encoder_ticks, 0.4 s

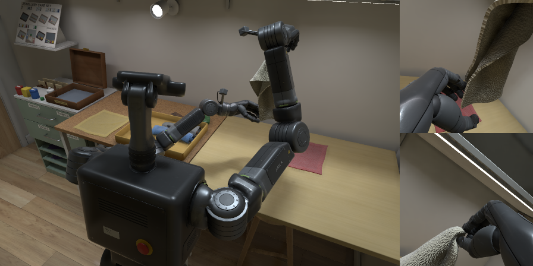R joints 105 17 -27 79 20 -93 27, 646 -208 1322, 62 -1 -78, 78 -12 62, 0, tips 16 39 124, 20 55 127, 4 45 123, -12 47 121, -28 49 109. L joints 70 -1 -37 68 60 -44 48, 651 -160 1027, -5 -92 -39, -98 13 -17, 39, tips 15 -20 125, 21 -74 126, 4 -74 125, -12 -75 122, -28 -77 110. Torso joints 207. Base. Camera -392 -356 1602, 77 35 -54, 41 -91 -1
3238,2245,1740,2946,2280,986,2352,0,16,39,124,20,55,127,4,45,123,-12,47,121,-28,49,109,2839,2038,1625,2824,2727,1551,2592,39,15,-20,125,21,-74,126,4,-74,125,-12,-75,122,-28,-77,110,207,0,0,2048

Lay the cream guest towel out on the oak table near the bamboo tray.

3238,2245,1740,2946,2280,986,2352,0,17,57,117,20,39,121,5,45,123,-12,47,122,-28,50,109,2850,2039,1593,2810,2737,1577,2605,39,15,-19,125,21,-74,126,4,-74,126,-12,-75,121,-28,-77,110,207,0,0,2048
